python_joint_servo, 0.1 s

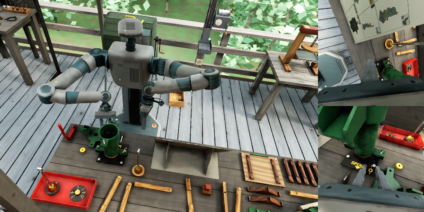R joints 86 29 -102 139 -148 91 100, 550 -53 63, 69 17 -70, 23 -97 0, 34. L joints 123 44 -113 135 -93 71 -8, 509 182 172, 34 -5 -94, 93 -13 34, 0. Torso joints 610. Base. Camera 1307 310 1206, -69 -4 -72, -14 99 8
right.servo_j([1.498, 0.505, -1.781, 2.429, -2.590, 1.591, 1.749])
right.gripper.move(0.034)
left.servo_j([2.149, 0.772, -1.969, 2.362, -1.626, 1.239, -0.134])
left.gripper.move(0.000)
torso.move(0.610)
base.move(0.000, 0.000, 0.000)

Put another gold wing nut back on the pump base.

right.servo_j([1.493, 0.506, -1.784, 2.423, -2.597, 1.585, 1.746])
